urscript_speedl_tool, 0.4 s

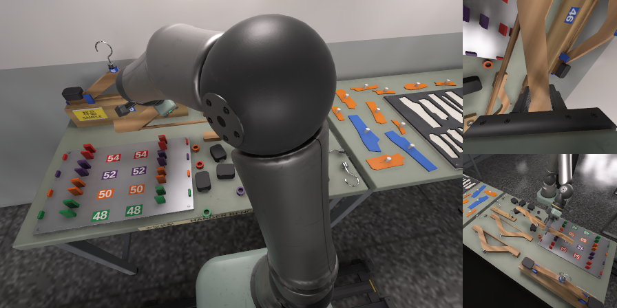R -202 408 535, -2 71 70, -60 -57 56, 35. Base. Camera 627, 0 79 62, 100 0 0

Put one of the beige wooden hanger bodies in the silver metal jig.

speedl(in_tool([0.233, 0.080, -0.037, -0.54, -0.29, 0.01]), a=5)
rq_move(197)
set_base([0.000, 0.000, 0.000])
